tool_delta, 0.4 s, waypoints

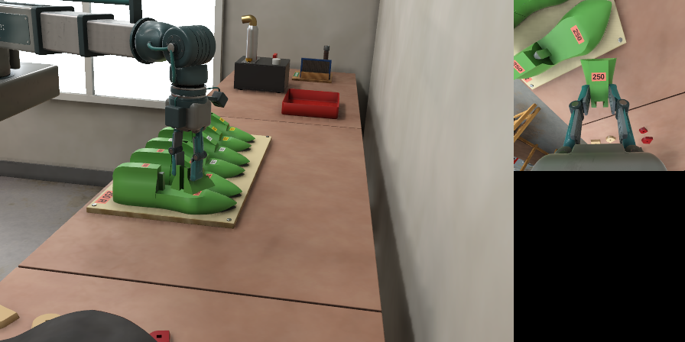R -110 365 1017, 0 100 0, 85 0 -52, 30. Camera 493, 2 33 94, 100 -5 0

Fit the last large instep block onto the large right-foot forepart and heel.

R524463483500500558470
